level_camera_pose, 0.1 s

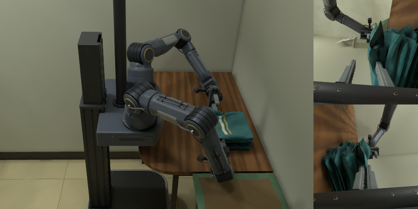R 302 1061 1280, -2 0 100, 0 -100 0, 4. L 335 1039 1496, 3 0 -100, 0 100 0, 44. Base. Camera 1163, 2 57 82, 100 -3 0
R576765570498500600500400500004 L584760624503500400500600500044 B500500500

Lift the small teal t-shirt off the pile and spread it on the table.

L587760623503500400500600500044
